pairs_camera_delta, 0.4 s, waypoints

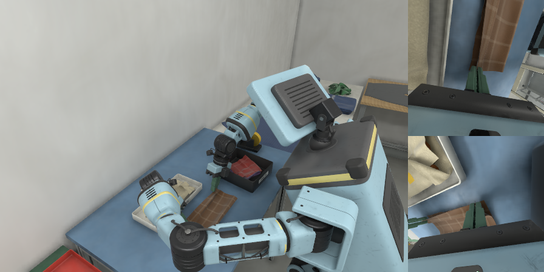R 44 228 1185, -21 93 29, 66 -9 75, 2. L -74 326 1023, 51 78 37, 74 -17 -65, 2. Base. Camera 821, -1 -86 -50

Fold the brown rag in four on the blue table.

R: position x=+10 y=-19 z=-19 rotation rx=-0.4 ry=-2.8 rz=-0.9 grip=-2 | L: position x=+9 y=-19 z=-18 rotation rx=+0.2 ry=-0.2 rz=+0.3 grip=-2
